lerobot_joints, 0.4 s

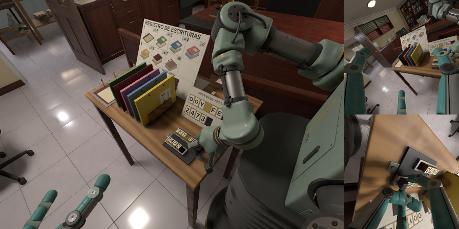R joints 110 -9 -110 127 -137 102 -64, 363 48 884, 50 -10 -86, 85 -16 51, 36, tips 0 29 102, 21 12 146, -21 12 147. L joints 28 58 30 102 -89 98 -151, 433 389 1175, 54 -84 -7, -84 -54 -3, 142, tips 0 82 147, 71 -41 147, -71 -41 147. Torso joints 289. Camera 211 345 1411, 46 -51 -73, -80 -60 -8
{"right_j1.pos": 110.4, "right_j2.pos": -9.0, "right_j3.pos": -110.4, "right_j4.pos": 127.0, "right_j5.pos": -136.9, "right_j6.pos": 102.3, "right_j7.pos": -63.7, "right_grip.pos": 25, "right_thumb_x.pos": 0.0, "right_thumb_y.pos": 28.9, "right_thumb_z.pos": 102.3, "right_index_x.pos": 21.2, "right_index_y.pos": 11.7, "right_index_z.pos": 146.4, "right_middle_x.pos": -21.2, "right_middle_y.pos": 12.1, "right_middle_z.pos": 147.1, "left_j1.pos": 28.3, "left_j2.pos": 57.7, "left_j3.pos": 29.5, "left_j4.pos": 101.7, "left_j5.pos": -88.6, "left_j6.pos": 98.4, "left_j7.pos": -150.6, "left_grip.pos": 100, "left_thumb_x.pos": 0.0, "left_thumb_y.pos": 82.0, "left_thumb_z.pos": 146.6, "left_index_x.pos": 71.1, "left_index_y.pos": -41.0, "left_index_z.pos": 146.5, "left_middle_x.pos": -71.1, "left_middle_y.pos": -41.0, "left_middle_z.pos": 146.5, "t1.pos": 289.3}

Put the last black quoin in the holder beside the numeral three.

{"right_j1.pos": 113.5, "right_j2.pos": -2.9, "right_j3.pos": -101.7, "right_j4.pos": 129.5, "right_j5.pos": -130.8, "right_j6.pos": 105.8, "right_j7.pos": -58.1, "right_grip.pos": 25, "right_thumb_x.pos": 0.0, "right_thumb_y.pos": 28.8, "right_thumb_z.pos": 102.3, "right_index_x.pos": 21.3, "right_index_y.pos": 11.9, "right_index_z.pos": 146.3, "right_middle_x.pos": -22.0, "right_middle_y.pos": 12.2, "right_middle_z.pos": 147.4, "left_j1.pos": 28.3, "left_j2.pos": 57.7, "left_j3.pos": 29.5, "left_j4.pos": 101.8, "left_j5.pos": -88.6, "left_j6.pos": 98.3, "left_j7.pos": -150.5, "left_grip.pos": 100, "left_thumb_x.pos": 0.0, "left_thumb_y.pos": 82.0, "left_thumb_z.pos": 146.6, "left_index_x.pos": 71.1, "left_index_y.pos": -41.0, "left_index_z.pos": 146.5, "left_middle_x.pos": -71.1, "left_middle_y.pos": -41.0, "left_middle_z.pos": 146.5, "t1.pos": 289.4}
